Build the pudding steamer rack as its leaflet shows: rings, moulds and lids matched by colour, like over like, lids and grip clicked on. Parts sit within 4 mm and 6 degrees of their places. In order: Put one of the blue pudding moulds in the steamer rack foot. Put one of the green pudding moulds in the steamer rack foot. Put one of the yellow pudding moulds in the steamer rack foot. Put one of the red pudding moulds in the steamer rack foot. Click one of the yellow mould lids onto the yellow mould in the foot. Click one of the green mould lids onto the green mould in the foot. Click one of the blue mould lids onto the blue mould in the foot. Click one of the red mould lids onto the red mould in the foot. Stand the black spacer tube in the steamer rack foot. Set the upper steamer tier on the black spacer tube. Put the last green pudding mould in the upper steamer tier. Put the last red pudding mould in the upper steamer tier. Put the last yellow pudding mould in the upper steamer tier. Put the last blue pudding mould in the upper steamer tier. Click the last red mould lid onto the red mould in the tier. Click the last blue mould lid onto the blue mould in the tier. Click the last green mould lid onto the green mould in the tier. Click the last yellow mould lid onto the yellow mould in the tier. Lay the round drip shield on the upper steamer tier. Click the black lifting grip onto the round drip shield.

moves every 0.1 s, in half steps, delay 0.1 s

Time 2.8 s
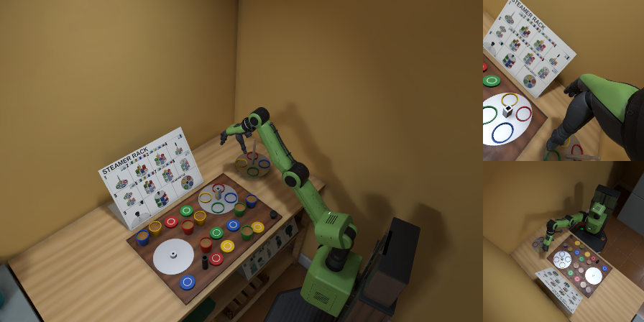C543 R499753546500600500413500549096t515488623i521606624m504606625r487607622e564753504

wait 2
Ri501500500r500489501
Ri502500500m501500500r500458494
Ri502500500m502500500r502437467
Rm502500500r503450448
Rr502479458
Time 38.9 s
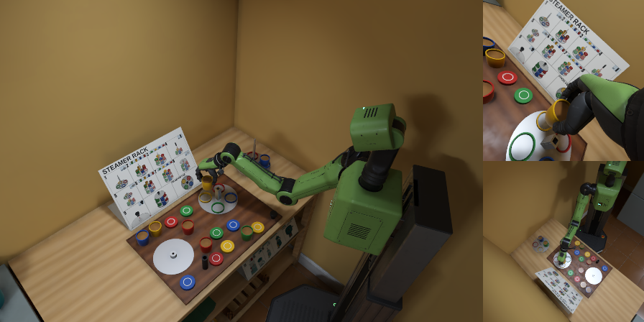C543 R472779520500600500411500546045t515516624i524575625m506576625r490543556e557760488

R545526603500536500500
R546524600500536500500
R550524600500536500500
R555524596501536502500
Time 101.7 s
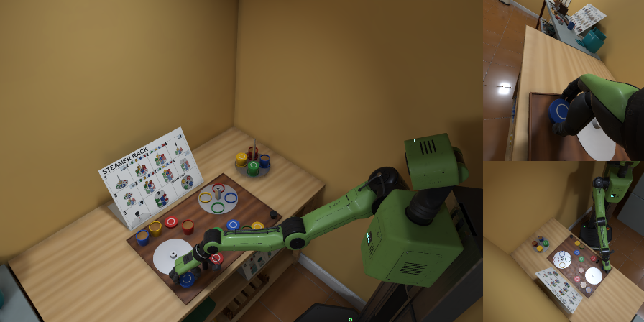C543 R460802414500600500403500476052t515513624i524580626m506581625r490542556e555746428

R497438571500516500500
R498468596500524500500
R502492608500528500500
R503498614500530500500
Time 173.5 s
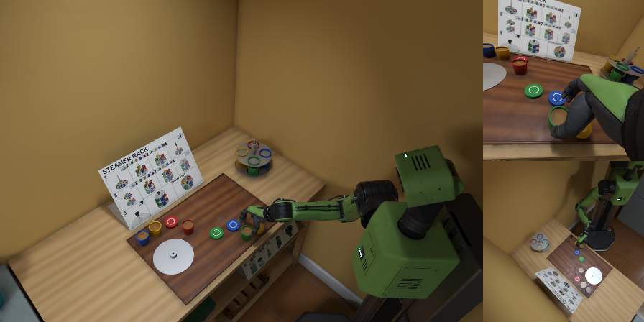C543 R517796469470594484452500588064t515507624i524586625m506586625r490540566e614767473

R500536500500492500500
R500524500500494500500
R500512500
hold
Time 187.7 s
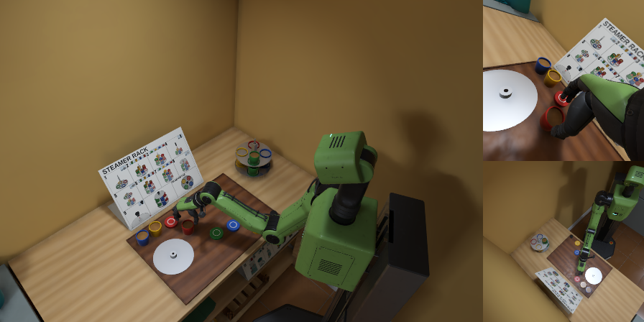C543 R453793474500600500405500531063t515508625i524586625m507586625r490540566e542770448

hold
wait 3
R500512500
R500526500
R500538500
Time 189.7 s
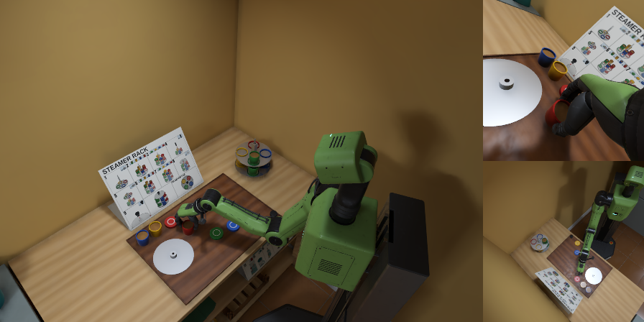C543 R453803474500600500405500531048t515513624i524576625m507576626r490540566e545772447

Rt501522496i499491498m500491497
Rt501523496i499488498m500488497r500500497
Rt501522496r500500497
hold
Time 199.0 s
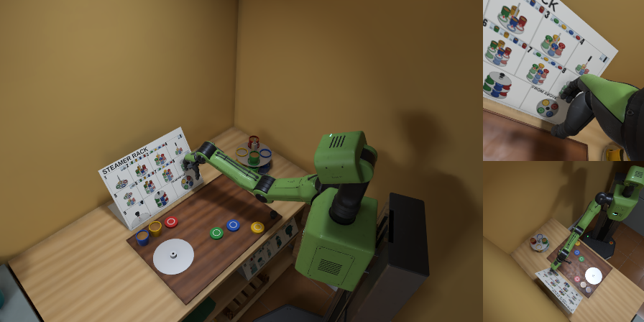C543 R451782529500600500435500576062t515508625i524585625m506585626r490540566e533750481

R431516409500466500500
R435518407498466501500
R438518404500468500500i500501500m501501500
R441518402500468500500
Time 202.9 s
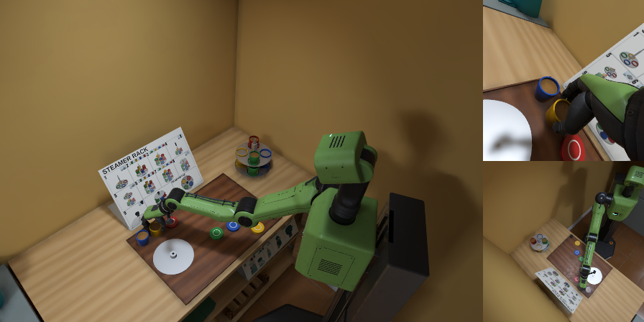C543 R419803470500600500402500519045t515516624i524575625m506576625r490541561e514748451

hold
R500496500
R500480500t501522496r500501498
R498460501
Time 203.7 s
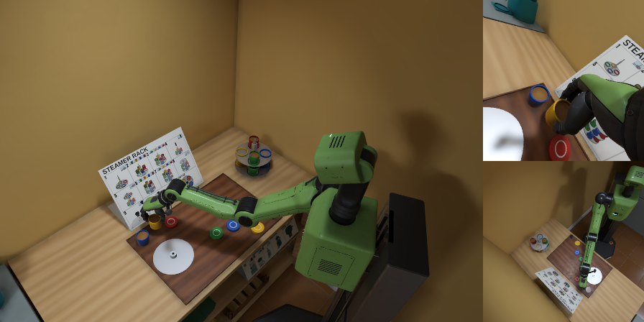C543 R420790473500600500402500521045t515516624i524575625m506576626r490542556e515748451

R535484606500530500500
R539486608500532500500
R545486606500532500500
R548484604500532500500
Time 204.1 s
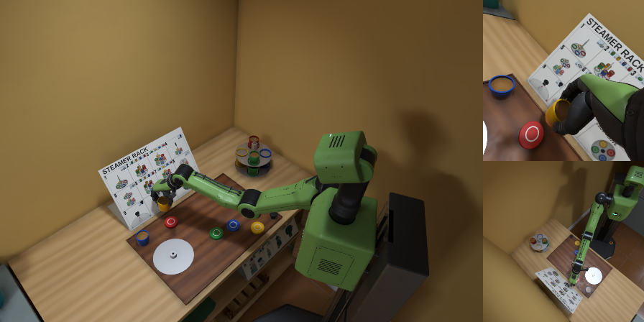C543 R427786494500600500409500542045t515516624i524575625m506576626r490542556e518749461

R554484604500532500500
R555486603500532500500
R560488600499532498500
R563484597500534500500
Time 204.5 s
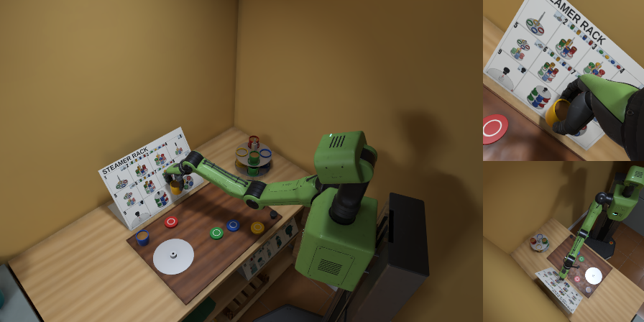C543 R438783516500600500422500562045t515516624i524575625m506576626r490542556e523748472

R568484594500534500500
R571484592500534500500
R575484589500534500500
R576484588500536500500
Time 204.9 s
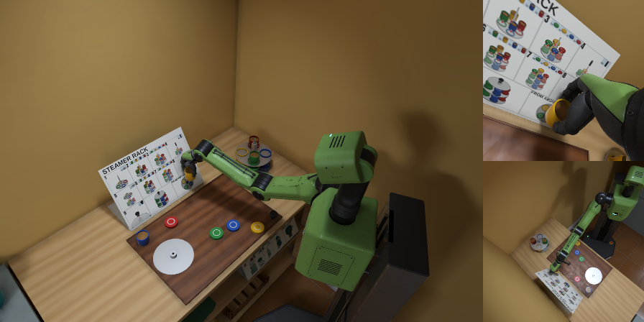C543 R451780536500600500440500580045t515516624i524575625m506576626r490542556e530747482

R580486583500536500500
R582486579500538500500
R586484574500538500500
R586484571500538500500
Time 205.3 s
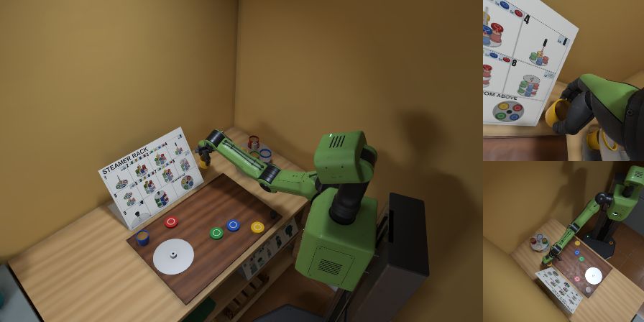C543 R468778553499600500463500593045t515516624i524575625m506576626r490542556e538745491

R584486565500538500500
R583488560499538498500
R583486553499538498500
R582486549502538499500
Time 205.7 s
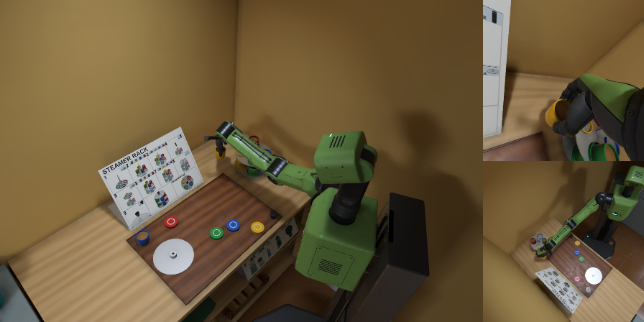C543 R485775567500600499491501600045t515516624i524575625m506576626r490542556e546742498

R583486546502538499500
R581488543500538500500
R577494538500536500500
R571502533500534500500
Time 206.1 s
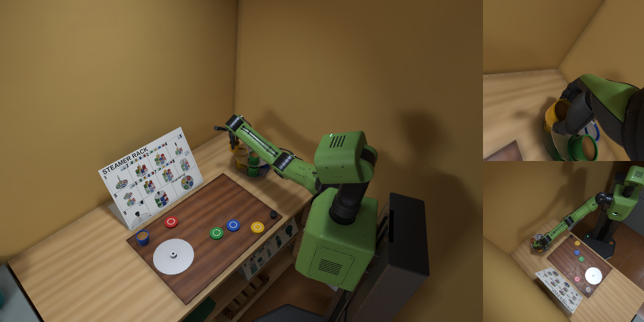C543 R501773577499600500519500598045t515516624i524575625m506576626r490542556e552739504

R547518520500520500500
R523532508500508500500
R507526500
hold
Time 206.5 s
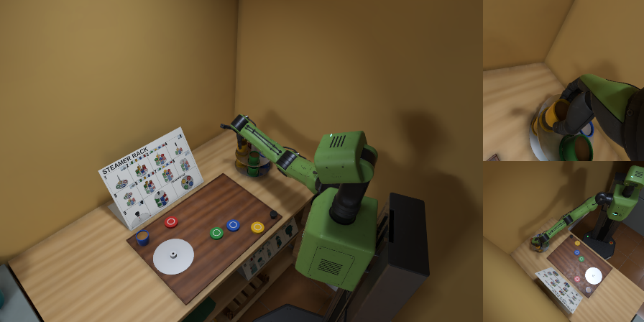C543 R509777581500600500531500595045t515516624i524575625m506576626r490542556e556738506

hold
hold
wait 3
R500508500500498500500
R500516500
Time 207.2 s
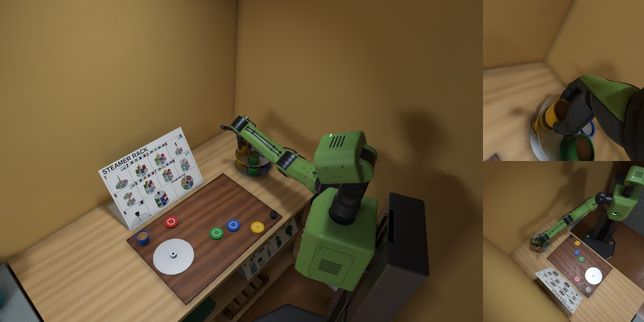C543 R509778581500600500531500595045t515516624i524575625m506576626r490542556e556738506

R500522500500498500500
R500522500500498500500t500517497i499491499m500491498r500501500
Rt500506500i499497500m500497500r500501500
Rt500499500i500501500m500501500r500499500
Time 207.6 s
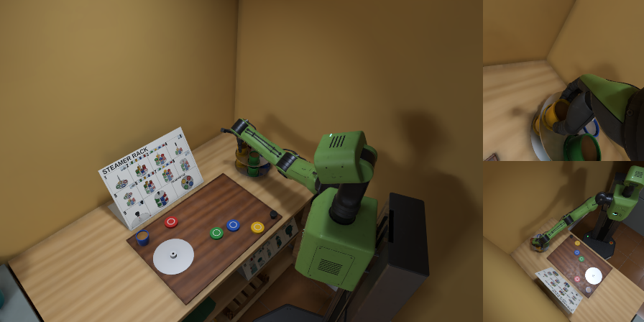C543 R510782581500600500529500596045t515515624i524576625m506576626r490543556e556740505

Rt500498500i500502500m500502500r500499500
Rt500497500i500503500m500503500
R500500500t500496500i500504500m500504500
Rt500494500i500507500m500507500r500499505
Rt500497500r500499506
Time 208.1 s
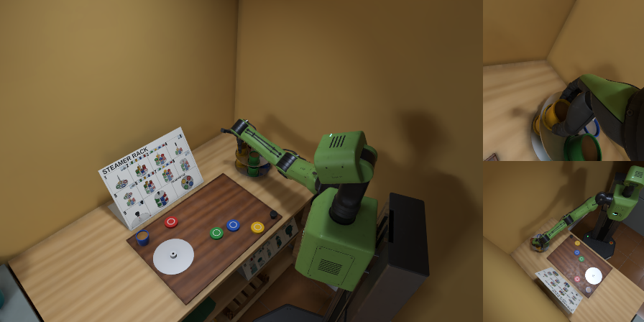C543 R510782581500600500529500596053t515511625i524579626m506580626r490542556e556740505

Rr500500507
Rr500499505
Rr500499504
hold
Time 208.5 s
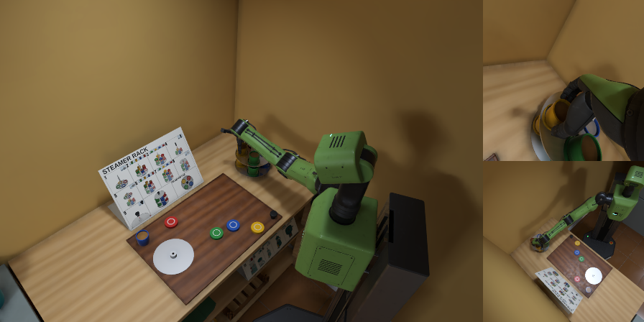C543 R510782581500600500529500596061t515508625i524585626m506585626r490541563e556740505

hold
R499482498r500500501
R496460495500502500500
R484440477500500500500
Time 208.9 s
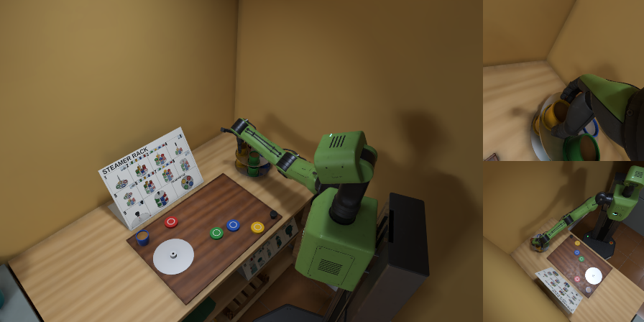C543 R509780581500600500529500596061t515508625i524585626m506585626r490540566e556739505

R470438452500494500500
R453460428499484498500
R444488417499474498500
R441504422499466498500
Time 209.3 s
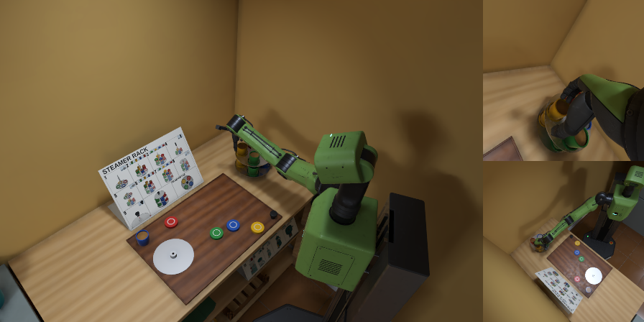C543 R502770569500600500522500597061t515508625i524585626m506585626r490540566e556740504

R441508436498462497500
R442508451498462497500
R441508456499462496500
R440510462500462497500
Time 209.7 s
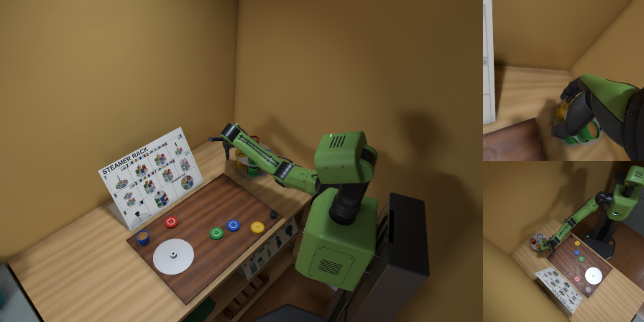C543 R491771557503600500496500600061t515508625i524585626m506585626r490540566e553746499

R441510466500462497500
R439510467502462496500
R438512466502460496500
R437512461501462494500
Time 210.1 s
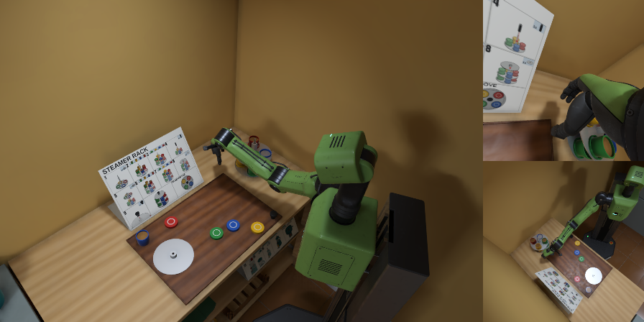C543 R479773549505600502468500595061t515508625i524585626m506585626r490540566e548749494

R439512460502462496500
R437512457502462496500
R437514454502462496500
R436514450504462495500
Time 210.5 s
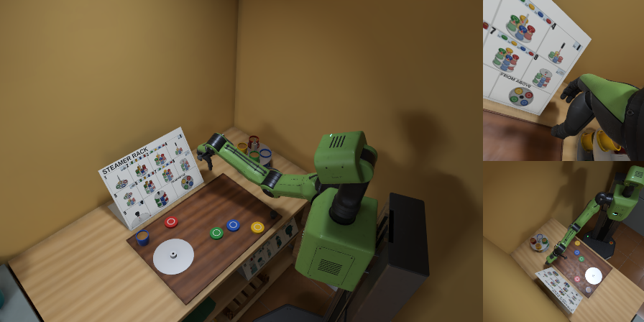C543 R466776541508600505443500582061t515508625i524585626m506585626r490540566e541750488

R435514448505462496500
R434514444505462496500
R437514440505462496500
R437514437505462496500
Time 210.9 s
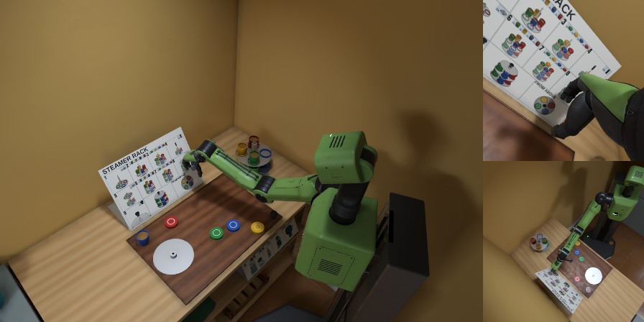C543 R453779530509599511422500563061t515508625i524585626m506585626r490540566e533750481

R437514434506462498500i500501500
R435514431506462498500
R436516425506462498500
R438516421506462498500
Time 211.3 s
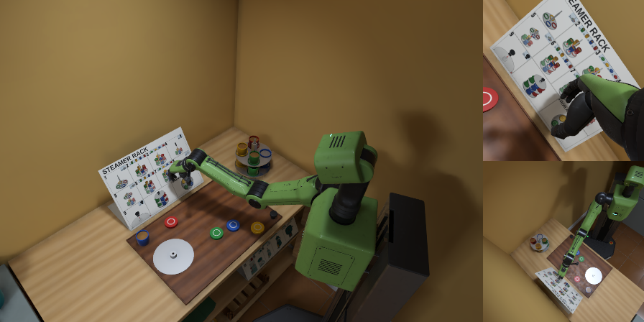C543 R440782517508598518408500539062t515508625i524585626m506585626r490540566e526750473

R440516417506464498500
R441516415506464498500
R441518409507462500500t500499500m500501500
R442516403508462501500
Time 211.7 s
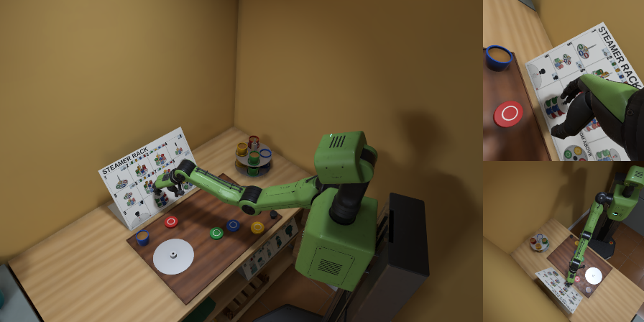C543 R427786499504597524401501513062t515508625i524585626m506585626r490540566e519748464

R447518400507462500500
R449518396507464500500
R452518394507464503500
R457518393507466503500
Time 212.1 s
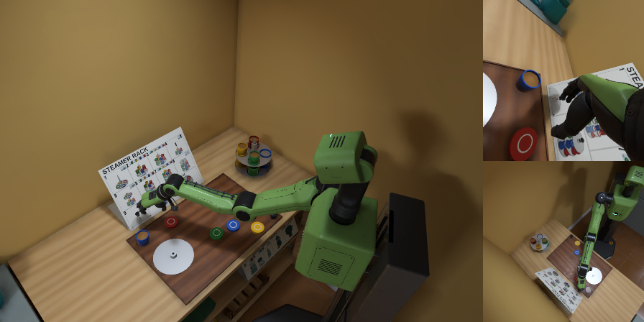C543 R416789479496596529401500485063t515508625i524586626m506586626r490540566e513745454

R462516399507468503500i500501500
R471510420507474503500
R483508443504482502500
R492504469
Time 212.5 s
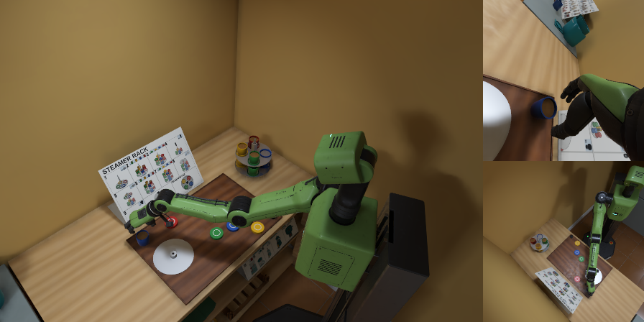C543 R409792461488594532406500465063t515508625i524586626m506586626r490540566e508741445

hold
hold
hold
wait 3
R500516500
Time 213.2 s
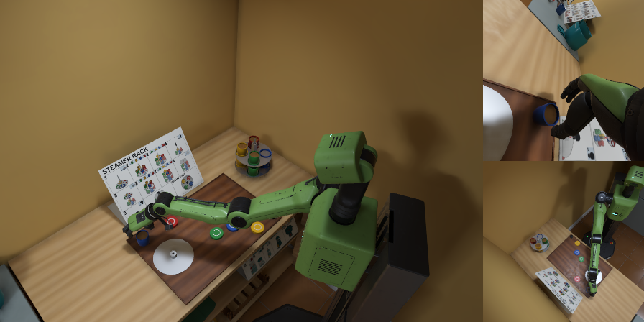C543 R408793458487594532407500463063t515508625i524586626m506586626r490540566e508740444

R500532500
R501540502500502500500
R500540500
R500532500500502500500
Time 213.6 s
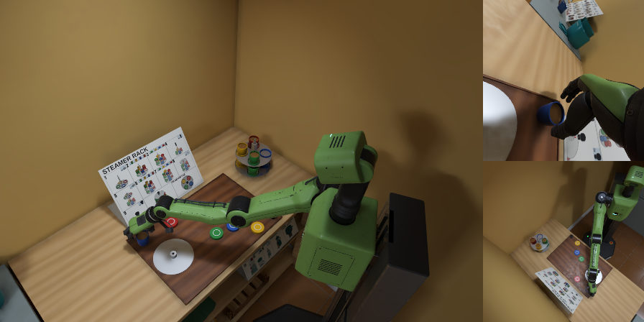C543 R408798458487594532407500464063t515508625i524586626m506586626r490540566e507739444

R500520500
hold
hold
R500500500
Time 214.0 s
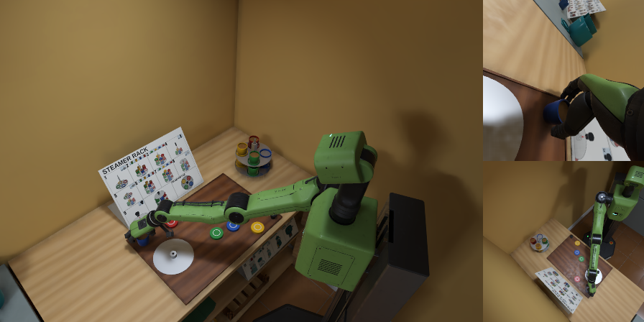C543 R409803458488594532407500464063t515508625i524586626m506586626r490540566e505736445

Rt500503500i500496500m500495500
Rt500511500i500488500m500488500
Rm500488500
Rt500511500i500490500m500494500
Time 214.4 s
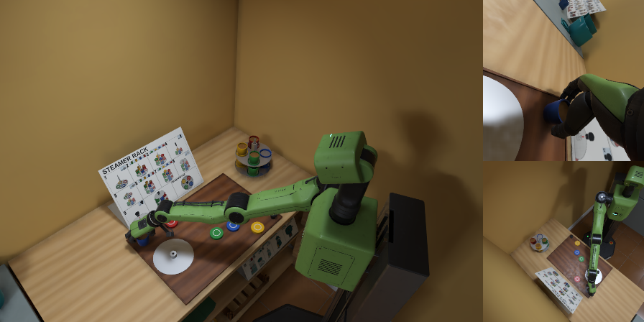C543 R409803458488594532407500464055t515511625i524582626m506581626r490540566e505736445

Rt500499500i500499500m500498499
Rt500507499i499496499m500495498r500500499
Rt501516497i499493498m500491497r500500497
Rt502523495i499490498m500489497
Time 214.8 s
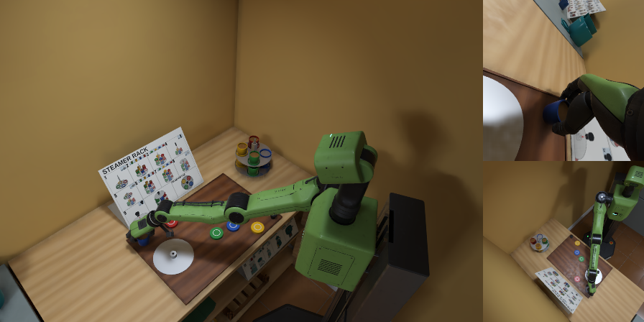C543 R409803458488594532407500464047t515514625i524576626m506576626r490540566e505736445

Rr500500497
Rt501522496i499488499m499487497r500500497
Ri498488498r500500497
Rr500500497
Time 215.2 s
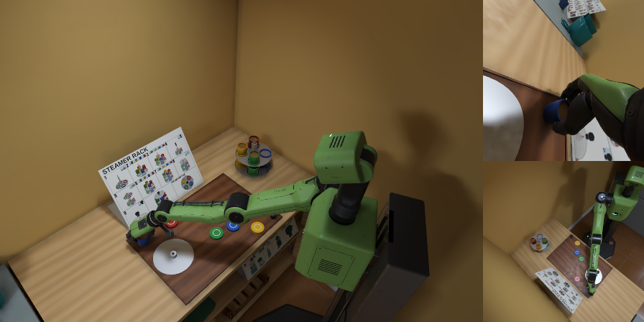C543 R409803458488594532407500464044t515516624i524575626m506576626r490540561e505736445

hold
R500498500i499489498r500501497
R500490500
R501480502
R503464510r500501499
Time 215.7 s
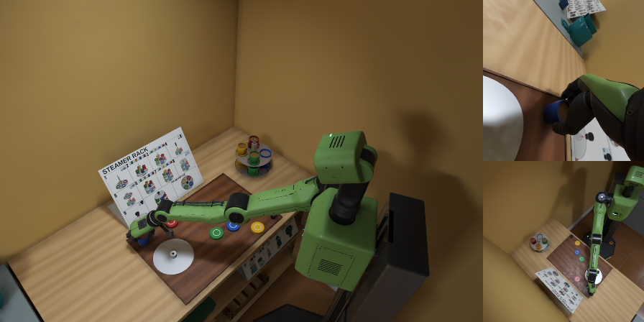C543 R409803458488594532407500464044t515515624i524575625m506575626r490541558e506737445

R507452527500504500500
R517452561500512500500
R527466589500520500500r499501499
R534472601500524500500
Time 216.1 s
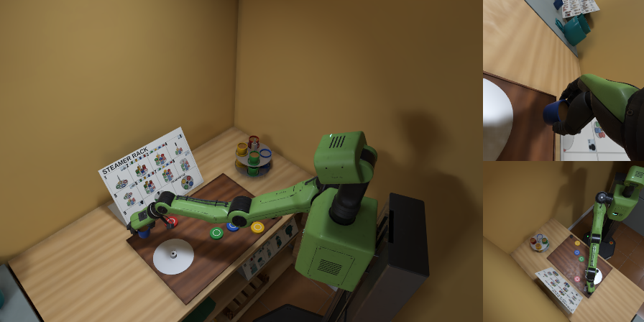C543 R410794464489594533405500468044t515515624i524575625m506575626r490542557e509742446

R538472603500526500500
R541470604500526500500
R544472601500526500500
R547472599500526500500
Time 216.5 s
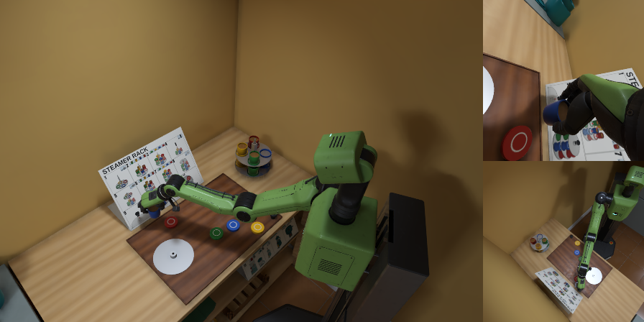C543 R418788486495594534401500485044t515515624i524575625m506575626r489543556e514746455

R552470598500528500500
R555470596500528500500
R559472595502528499500
R561472591500528497500t500523496m501489497
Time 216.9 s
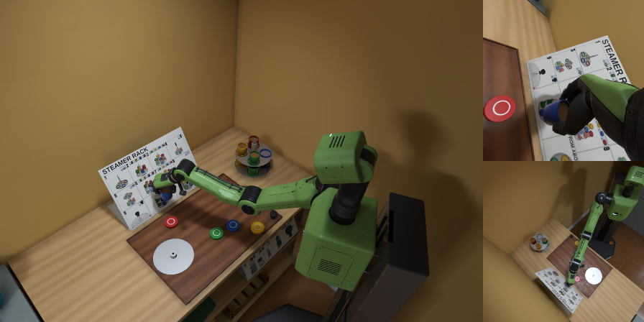C543 R428782506501594534400499506044t515515624i524574625m506575626r489543556e519748465

R565470589500530500500
R568470587500530500500
R571470584500530500500
R574470582500532500500
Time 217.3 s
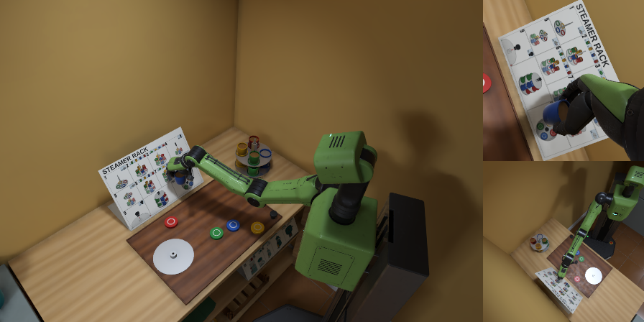C543 R442777525509594533404500526044t514515624i524574625m507575626r489543556e526748475

R578470580500532500500
R581470577502534499500
R584470575502534499500
R586470571499536498500
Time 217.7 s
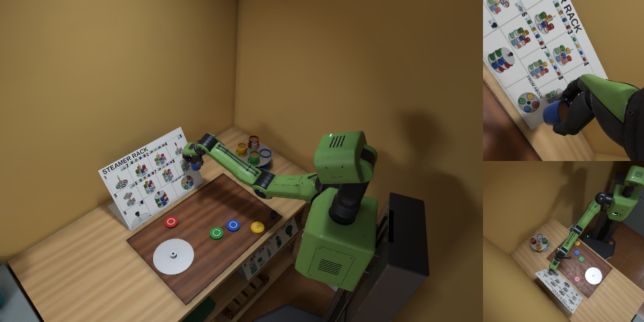C543 R457770541516594530413500548044t514515624i524574625m507575626r489543556e533747485

R585468567499536498500
R587468563500536500500
R587472558500538500500
R588472553500538500500t502523495m499488497
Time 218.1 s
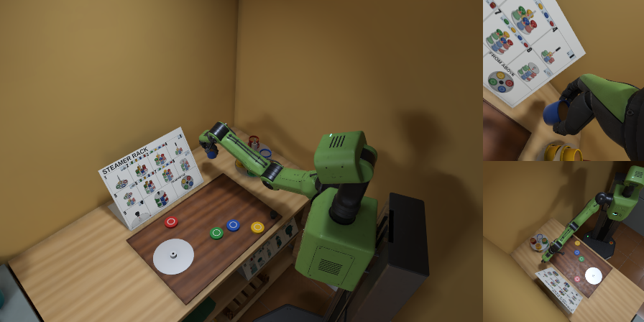C543 R475764555524594524428500570044t514515624i524574625m507575626r489543556e542744495

R587472548500538500500
R585472545502538499500
R584474541500536497500
R581474537499536498500
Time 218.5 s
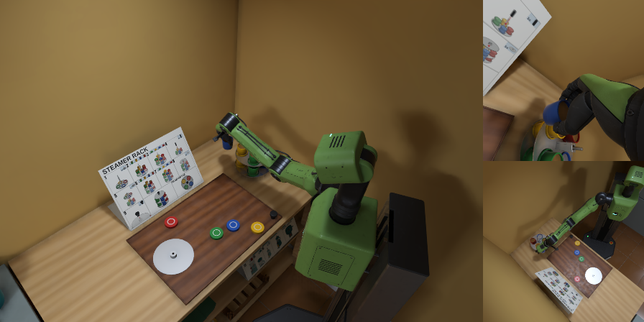C543 R493759566529594517450500587044t514515624i524574625m506575626r489543556e550740502

R581476533500538500500
R578476530500538500500
R578478525500538500500
R576476524500538500500
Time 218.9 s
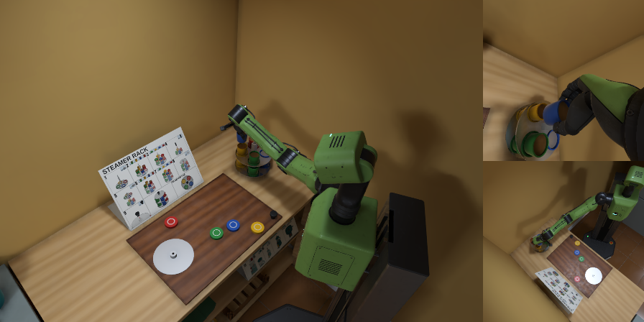C543 R509754573533594508475500597044t514515624i524574625m506575626r489543556e557736508

R575478522499536498500
R573482519499536498500
R569490514502538499500
R565504512502538499500t503522496
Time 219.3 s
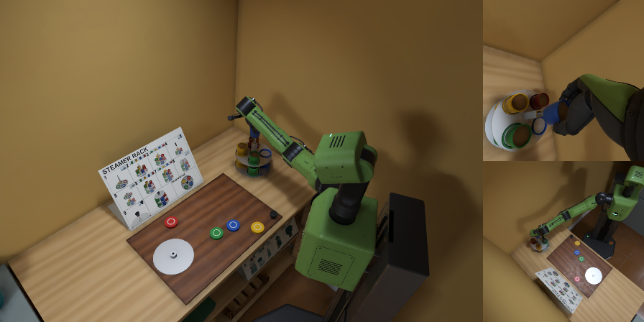C543 R525750578534594499502501600044t514515624i524574625m506575626r489543556e562730512

R560522511500536500500
R549552509500532500500
R534582505500526500500
R517600503500516500500
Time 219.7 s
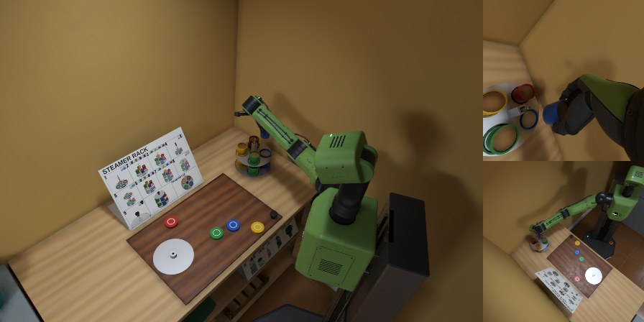C543 R537754580532594490529500596044t516515624i524574625m506575626r489543556e566729513

R504600499
R500578497500498500500
R500554497
R500524500
